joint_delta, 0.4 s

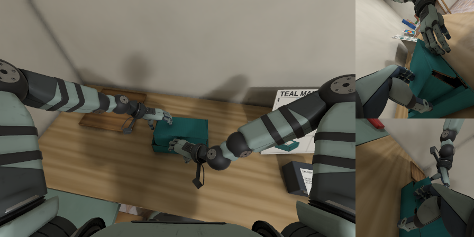R joints 113 27 42 139 4 41 -68, 351 2 91, 13 17 -98, 56 80 21, 66, tips 13 0 105, 18 79 105, 3 79 105, -11 79 102. L joints 124 24 16 104 -24 -19 -83, 479 80 108, 4 -20 -98, -18 96 -21, 69, tips 12 2 105, 14 -82 104, 3 -78 105, -10 -79 102. Torso joints 723. Base. Head 1 54. Camera 127 3 646, 59 1 -81, 2 -100 0

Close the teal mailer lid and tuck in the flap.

R503498501492503491505501t500499500m500501500r500500500 L512488503490512480517499t500500500i504504501m500499500r500500500 B500500500
